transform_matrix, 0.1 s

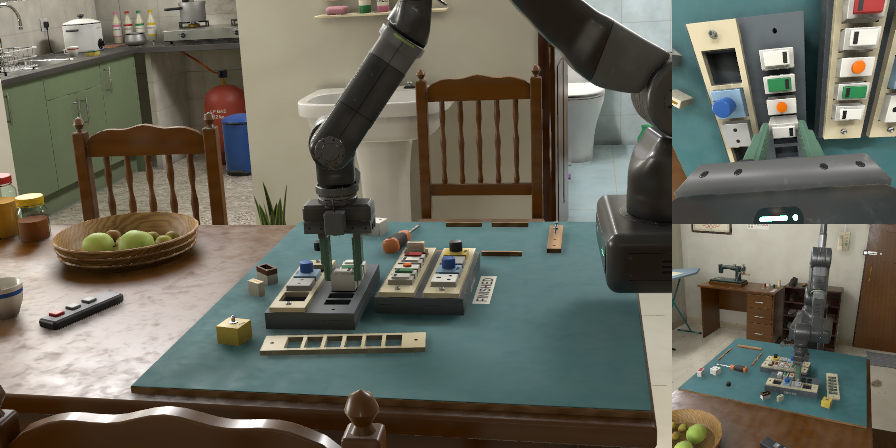R 583 1 70, 0 -1 -100, -100 1 0, 39. Base. Camera 270 1503 573, 20 -94 -26, -98 -19 -7
matrix: -0.011 -1.000 -0.002 0.583 -1.000 0.011 -0.007 0.001 0.007 0.002 -1.000 0.070; gripper: 0.039
base: 0.000 0.000 0.000

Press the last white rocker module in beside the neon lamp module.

matrix: -0.011 -1.000 -0.002 0.583 -1.000 0.011 -0.008 0.001 0.008 0.002 -1.000 0.064; gripper: 0.000
